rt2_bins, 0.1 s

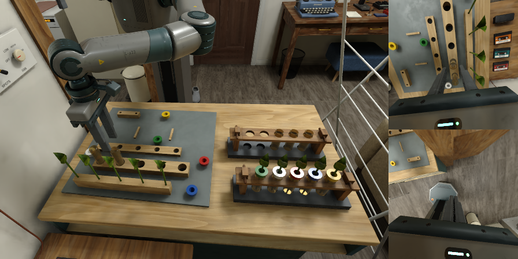R 373 -142 1259, 0 0 -100, 0 -100 0, 2. L 733 312 1023, 0 0 -100, 94 35 0, 41. Base. Camera 998 744 1485, -62 -33 -71, -43 90 -5

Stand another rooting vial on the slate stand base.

0 128 128 128 128 128 128 243 128 128 122 128 128 128 173 128 128 128
